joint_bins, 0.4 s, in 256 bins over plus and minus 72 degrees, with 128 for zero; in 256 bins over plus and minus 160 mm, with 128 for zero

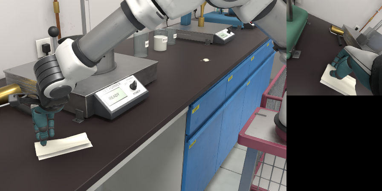R joints 28 50 -27 84 -25 38 97, 703 -674 875, 7 -5 -100, -50 -87 1, 15, tips 15 32 124, 21 62 126, 4 62 126, -12 62 122. Camera 1109 -95 1289, -76 -50 -41, -55 83 1

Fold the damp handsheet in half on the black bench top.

127 131 126 129 127 124 131 41 128 128 128 128 128 128 128 128 128 128 128 128
